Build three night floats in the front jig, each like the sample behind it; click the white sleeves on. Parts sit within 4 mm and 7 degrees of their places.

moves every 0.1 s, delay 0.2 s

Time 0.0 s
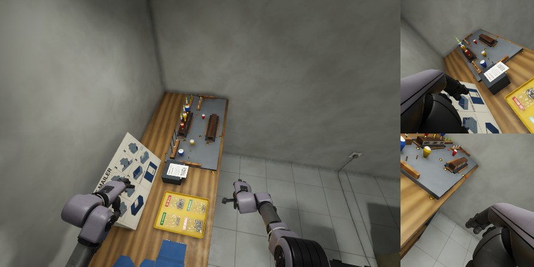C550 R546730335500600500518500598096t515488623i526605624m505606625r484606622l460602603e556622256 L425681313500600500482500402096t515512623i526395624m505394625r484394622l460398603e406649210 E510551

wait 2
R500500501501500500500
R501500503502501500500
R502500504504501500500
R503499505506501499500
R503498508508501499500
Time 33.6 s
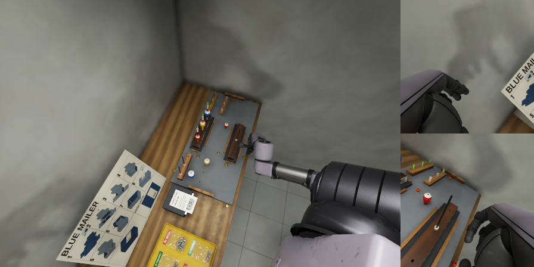C561 R562719347489599502540502592013t516527608i523566610m505543574r489540566l473537559e610635271 L390649204500600500581500442096t515512623i526395624m505394625r484394622l460398603e459646144 E446560

R501543496500505499500
R500532498500503499500
R501517500
R500506500
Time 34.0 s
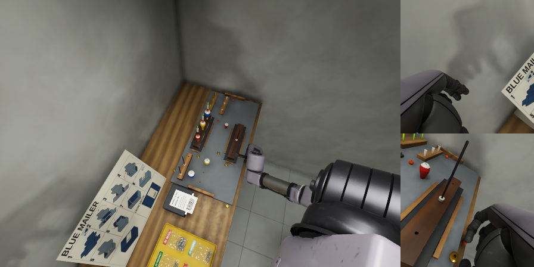C561 R562736345491600502546502589013t516527608i523566610m505543574r489540566l473537559e598644266 L390649204500600500581500442096t515512623i526395624m505394625r484394622l460398603e459646144 E446560

hold
hold
R498504501
R496508502
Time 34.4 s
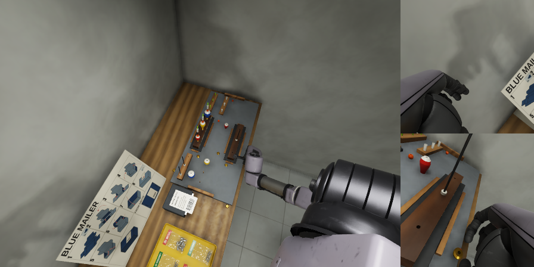C561 R562739345492600502547502588013t516527608i523566610m505543574r489540566l473537559e595646266 L390649204500600500581500442096t515512623i526395624m505394625r484394622l460398603e459646144 E446560

R495511502
R498511501
R501507500
hold
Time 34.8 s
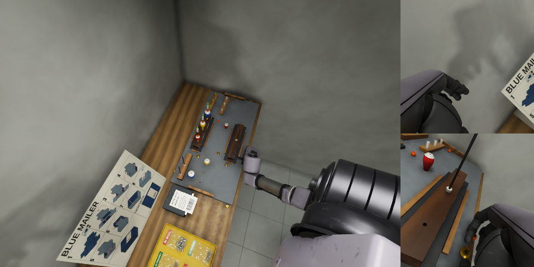C561 R561743345492600502547502588013t516527608i523566610m505543574r489540566l473537559e591647267 L390649204500600500581500442096t515512623i526395624m505394625r484394622l460398603e459646144 E446560

R500501500
Rt500502500i500499500
Rt500506500i500496500
hold
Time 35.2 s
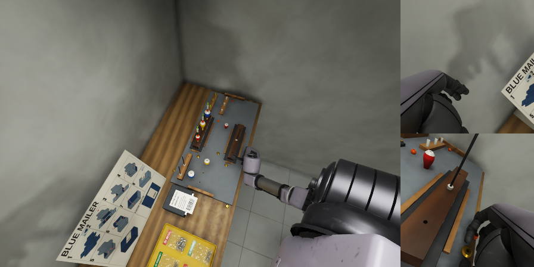C561 R561744345492600503547502588012t516527608i523565609m505543574r489540566l473537559e590648267 L390649204500600500581500441096t515512623i526395624m505394625r484394622l460398603e459646144 E446560

Ri500496500
Ri500496501
Ri500496501
Rt500502501i500496501
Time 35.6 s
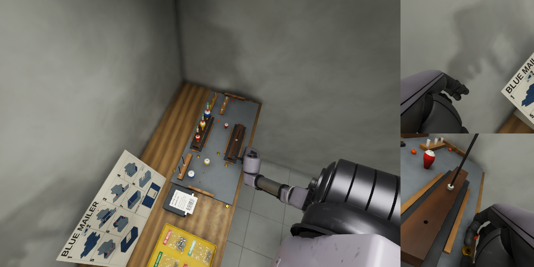C561 R561744345492600502547502588005t516532608i522560609m505543574r489540566l473537559e590648267 L390649204500600500581500441096t515512623i526395624m505394625r484394622l460398603e459646144 E446560

Rt500499499i500499499
Rm500500498r500500498l500500498
Rt500502499i500498499m500500497r500500497
Rm500500497l500500498
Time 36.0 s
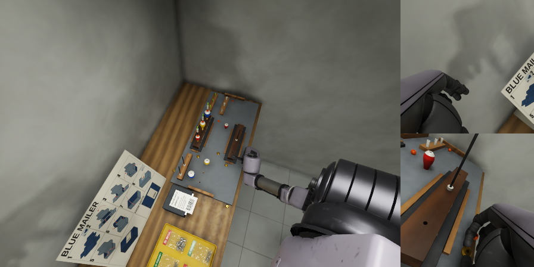C561 R561744346492600503547502588005t515531608i522559609m505543574r489540566l473537559e590648267 L390649204500600500581500442096t515512623i526395624m505394625r484394622l460398603e459646144 E446560

Rm500500497r500501498l500501498
Rr500501498
R500500499
R500496499
R500490500
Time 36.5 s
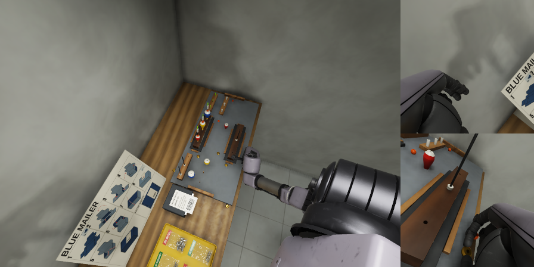C561 R561744346492600503547502588004t515532608i522558609m505544570r489541562l473538556e590648267 L390649204500600500581500441096t515512623i526395624m505394625r484394622l460398603e459646144 E446560

R500480501
R500470503
R499460506
R497453511
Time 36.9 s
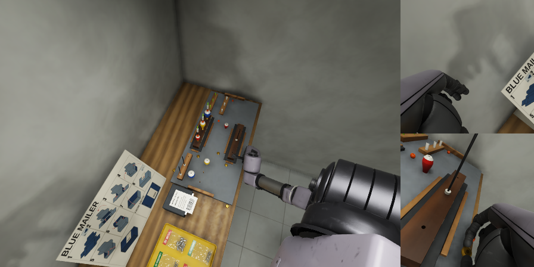C561 R561739346492600503547502588004t515532608i522558610m505544569r489541561l473538556e593646267 L390649204500600500581500441096t515512623i526395624m505394625r484394622l460398603e459646144 E446560

R494452519
R491455526
R489458533
R489464535
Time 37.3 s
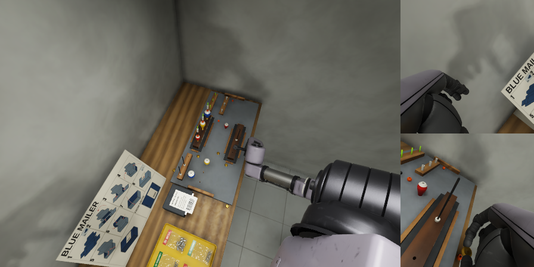C561 R559718351492600503547502588004t515532608i522558610m505544569r489541561l473538556e605638275 L390649204500600500581500441096t515512623i526395624m505394625r484394622l460398603e459646144 E446560

R490473532
R491483526
R495492514
hold
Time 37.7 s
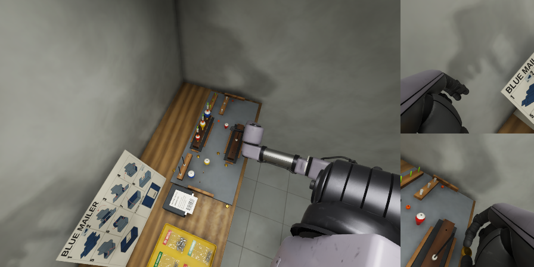C561 R555705364492600502547502588004t515532608i522558610m505544569r489541561l473538556e606634286 L390649204500600500581500441096t515512623i526395624m505394625r484394622l460398603e459646144 E446560

hold
hold
R496501502
R492502504
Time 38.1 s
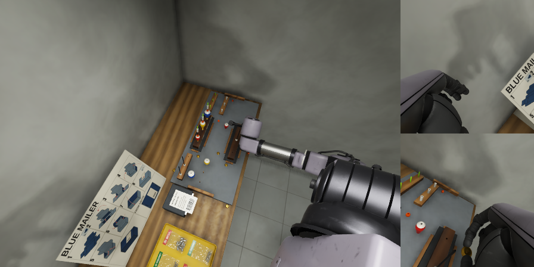C561 R554703367492600502547502588004t515532608i522558610m505544569r489541561l473538556e604633289 L390649204500600500581500441096t515512623i526395624m505394625r484394622l460398603e459646144 E446560

R491502504
R495502502
R498503501
R499504501
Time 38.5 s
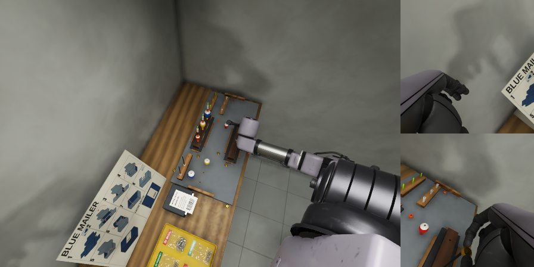C561 R551704369492600502547502588004t515532608i522558610m505544569r489541561l473538556e601636289 L390649204500600500581500442096t515512623i526395624m505394625r484394622l460398603e459646144 E446560

R500506500
R500509499
R500512499502500504500
R500514500505500508500
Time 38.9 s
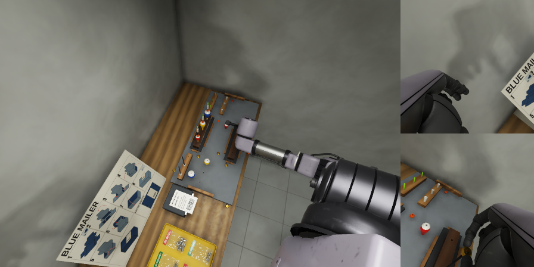C561 R551706369492600502547502588004t515532608i522558610m505544569r489541561l473538556e599637288 L390649204500600500581500441096t515512623i526395624m505394625r484394622l460398603e459646144 E446560

R503517500506501511500
R502518500506501512500
R501518499505500508500
R500520499503500504500
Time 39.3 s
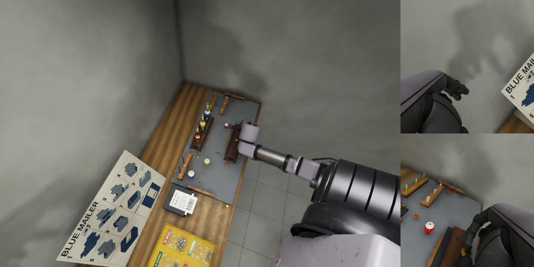C561 R551713369480598509547502588004t515532608i522558610m505544569r489541561l473538556e600638284 L390649204500600500581500441096t515512623i526395624m505394625r484394622l460398603e459646144 E446560

R499528500
R500535501
R500534500
R500528499
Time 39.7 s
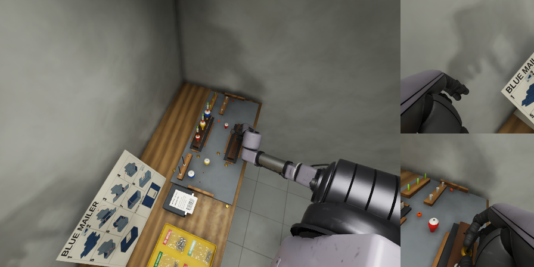C561 R551723369474596512547501588004t515532608i522558610m505544569r489541561l473538556e593643281 L390649204500600500581500442096t515512623i526395624m505394625r484394622l460398603e459646144 E446560

R500516499
hold
hold
hold
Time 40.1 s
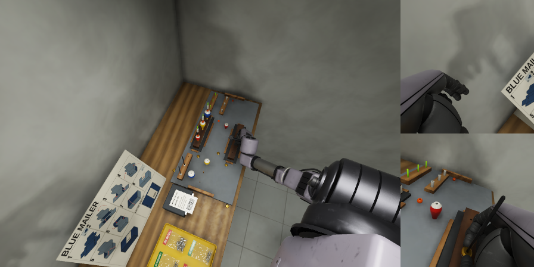C561 R551733369474596512547501588004t515532608i522558610m505544569r489541561l473538556e588646280 L390649204500600500581500442096t515512623i526395624m505394625r484394622l460398603e459646144 E446560

hold
Rt501501500
Rt500501500i500499500
Rt500499500i500501500
hold
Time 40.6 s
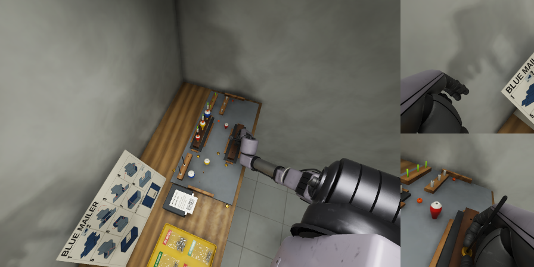C561 R551733369474596513547501588004t515532608i522558610m505544569r489541561l473538556e588646280 L390649204500600500581500442096t515512623i526395624m505394625r484394622l460398603e459646144 E446560

Rt500498500i500502500
Ri500502500
Rt500496500i500505500
Rt500497500m500500502r500499502l500500502
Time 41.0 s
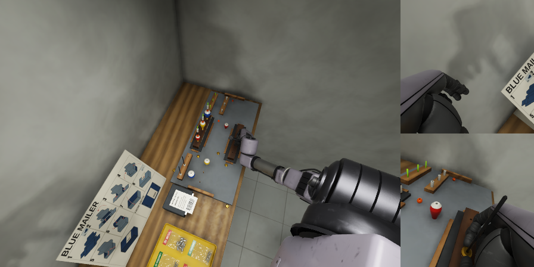C561 R551733369474596513547501588006t515531608i522560610m505544569r489541561l473538556e588646280 L390649204500600500581500441096t515512623i526395624m505394625r484394622l460398603e459646144 E446560

Rt500498500i500504500m500500504r500499503l500499503
Rr500499504
R500493501500499500500t500499500i500502500m500500503
R500480501500497500500l500500501
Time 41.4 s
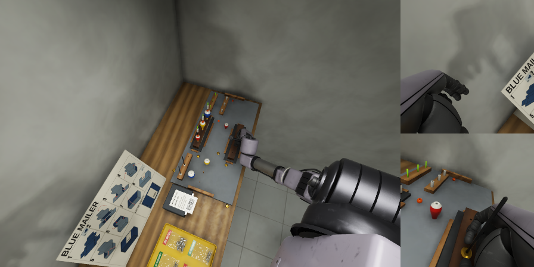C561 R551733369474596513547501588011t515528608i522564610m505543571r489540563l473538558e588646280 L390649204500600500581500441096t515512623i526395624m505394625r484394622l460398603e459646144 E446560

R501465501500496499500
R500454500500495498500
R498449499499494498500
R497447499499494498500
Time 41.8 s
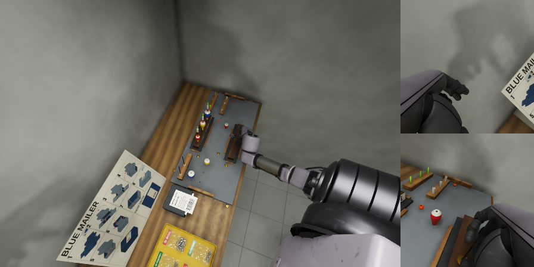C561 R551722369475596512544500590013t515527608i523566610m505543574r489540566l473538559e598640282 L390649204500600500581500441096t515512623i526395624m505394625r484394622l460398603e459646144 E446560

R494447497499493498500
R490448494499492498500
R483455489499489497500
R475466484499486496500
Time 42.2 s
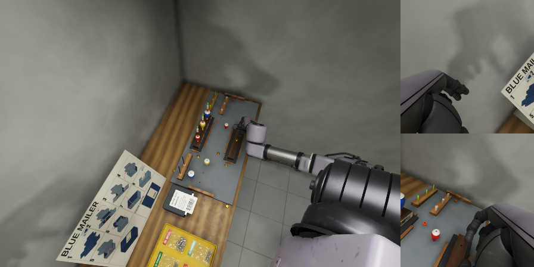C561 R549699368477597509534500594013t515527608i523566610m505543574r489540566l473538559e613624292 L390649204500600500581500441096t515512623i526395624m505394625r484394622l460398603e459646144 E446560

R470481480499484495500
R468497479498483495500
R470516481498484496500
R473532484499486496500
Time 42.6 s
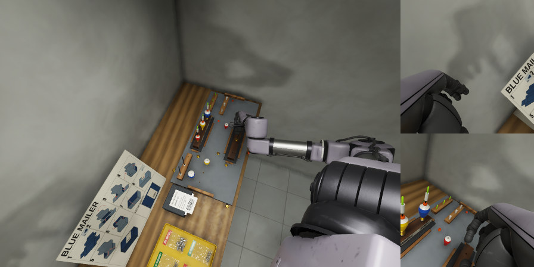C561 R540687362481598504517499599013t515527608i523566610m505543574r489540566l473538559e614621294 L390649204500600500581500441096t515512623i526395624m505394625r484394622l460398603e459646144 E446560

R480543487500488496500
R486550491500490497500
R493552495500493498500
R497553497500494499500
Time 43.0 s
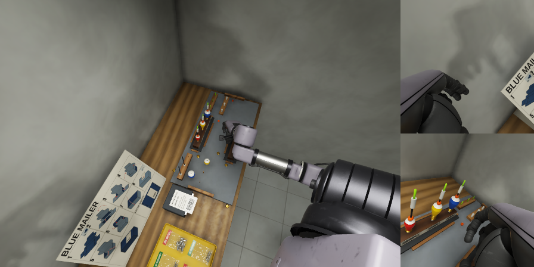C561 R529699354487599499496501600013t515527608i523566610m505543574r489540566l473538559e600640279 L390649204500600500581500442096t515512623i526395624m505394625r484394622l460398603e459646144 E446560

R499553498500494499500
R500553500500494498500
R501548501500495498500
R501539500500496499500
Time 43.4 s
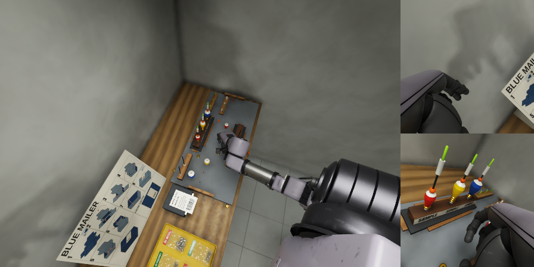C561 R526725353491600497484502599013t515527608i523566610m505543574r489540566l473538559e585649272 L390649204500600500581500442096t515512623i526395624m505394625r484394622l460398603e459646144 E446560

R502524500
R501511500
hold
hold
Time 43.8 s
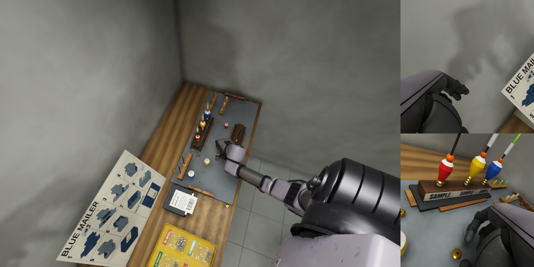C561 R526738352492600496480502598013t515527608i523566610m505543574r489540566l473538559e578651273 L390649204500600500581500442096t515512623i526395624m505394625r484394622l460398603e459646144 E446560

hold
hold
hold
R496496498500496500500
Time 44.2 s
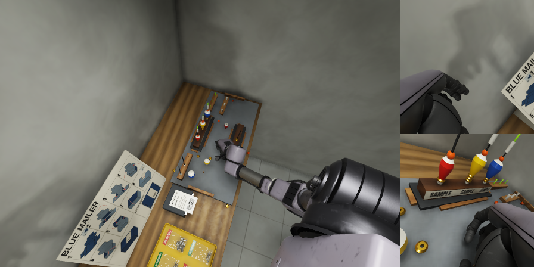C561 R527739352492600496480502598013t515527608i523566610m505543574r489540566l473538559e578651273 L390649204500600500581500442096t515512623i526395624m505394625r484394622l460398603e459646144 E446560

R490493494500492500500
R483497490500488500500
R478503486500485500500
R479504487500486500500
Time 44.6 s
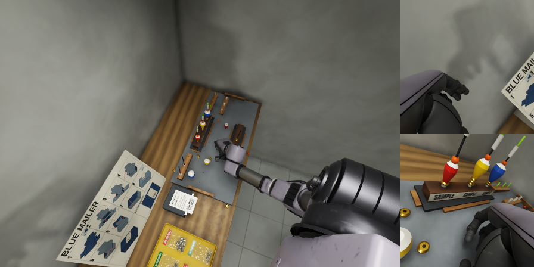C561 R524737351493600496472502596013t515527608i523566610m505543574r489540566l473538559e578652272 L390649204500600500581500441096t515512623i526395624m505394625r484394622l460398603e459646144 E446560

R484503490500490500500
R492501495500494500500
R497501498
hold
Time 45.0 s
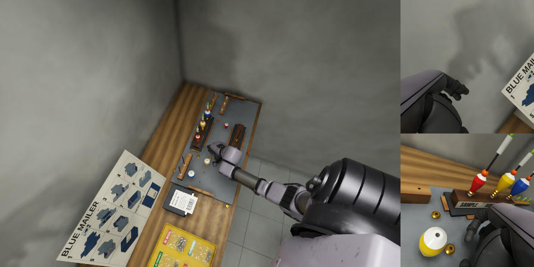C561 R516739346494600495456502590013t515527608i523566610m505543574r489540566l473538559e575653270 L390649204500600500581500441096t515512623i526395624m505394625r484394622l460398603e459646144 E446560

R500500500
R499500499
R494504497
R490509495
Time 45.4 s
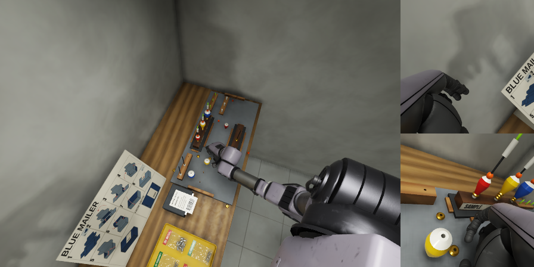C561 R516739346494600495455502589013t515527608i523566610m505543574r489540566l473538559e574653270 L390649204500600500581500442096t515512623i526395624m505394625r484394622l460398603e459646144 E446560

R491511496
R497511498
R500508499
hold
